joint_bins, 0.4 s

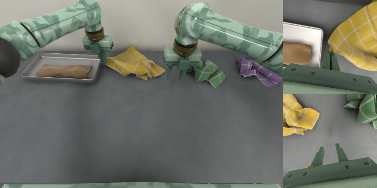R joints 88 31 -78 98 121 -120 105, 503 -132 944, 0 0 -100, 1 -100 0, 38. L joints 93 20 -87 57 118 -106 62, 627 177 914, 0 0 -100, -14 -99 0, 3. Torso joints 293. Base. Head 0 55. Camera 156 0 1318, 57 0 -82, 0 -100 0

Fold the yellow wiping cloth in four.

128 128 128 128 128 128 128 87 128 128 128 127 128 128 127 12 128 128 128 128 128 128
